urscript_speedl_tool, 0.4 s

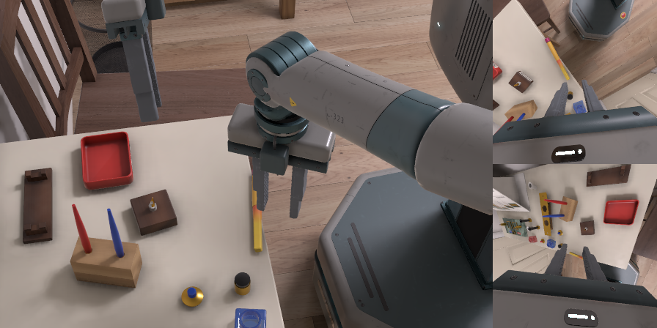R -133 753 691, 14 89 -43, -2 44 90, 40. L 47 842 587, 1 100 -1, 96 -2 -29, 36. Base. Camera 1787, 0 79 62, 100 0 0

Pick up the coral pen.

speedl(in_tool([0.000, 0.001, -0.001, 0.00, 0.00, 0.00]), a=5) # right
rq_move(176) # right
speedl(in_tool([0.069, -0.056, 0.107, 0.00, 0.00, -0.44]), a=5) # left
rq_move(183) # left
set_base([0.000, 0.000, 0.000])
